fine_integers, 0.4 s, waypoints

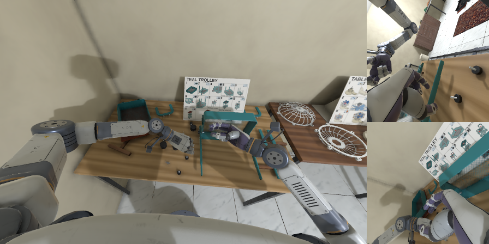R 439 -92 270, 0 100 0, 94 0 -35, 34, tips 15 22 124, 24 71 125, 6 71 125, -9 40 66, -22 39 60. L 441 4 92, 25 -44 -86, 58 78 -23, 23, tips 15 -20 125, 15 -73 125, 6 -44 74, -10 -40 66, -22 -39 60. Base. Head 5 49. Camera 128 6 678, 65 5 -76, 8 -100 0
43929,-9169,27030,-13576,-9467,-9444,3402,1488,2225,12432,2359,7135,12514,605,7119,12501,-948,4025,6586,-2152,3875,5964,44066,449,9208,7714,26017,-5134,2277,1532,-2029,12465,1531,-7258,12499,640,-4355,7412,-967,-4008,6635,-2155,-3885,5997,0,0,0,816,8588

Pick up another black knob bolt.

43924,-9184,27035,-13576,-9470,-9443,3406,1503,2217,12432,2356,7139,12512,603,7123,12498,-948,4024,6595,-2055,3879,5898,43372,1199,7870,8188,29812,-1682,2266,1565,-2109,12445,1524,-7262,12496,635,-4403,7401,-972,-3963,6600,-2133,-3958,5947,0,6,0,829,8592
